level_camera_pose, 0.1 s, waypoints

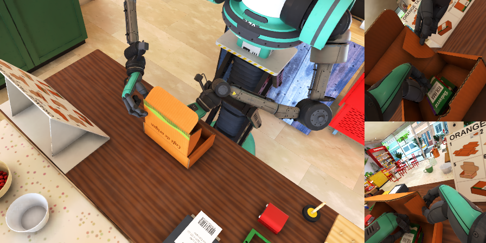R -69 721 580, 63 49 -60, -69 0 -72, 1, tips 13 44 120, 23 60 123, 6 60 122, -10 41 58, -21 40 52. L 34 800 547, -17 96 -23, 88 26 41, 0, tips 13 -45 120, 23 -43 123, 5 -51 126, -10 -42 60, -21 -40 54. Base. Camera 1750, 5 80 60, 100 -6 0
R483680395563549440431500428001t500500500i500500500m500500500r500500500l500500500 L509700387483596477588526541000t500500500i500500500m500500500r500500500l500500500 B500500500

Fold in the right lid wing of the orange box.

R484680393563549440431499427000t504503501i500497500m500498500r500501499l500500499 L509704387484596478588524541000t500504501i504493503m501501499
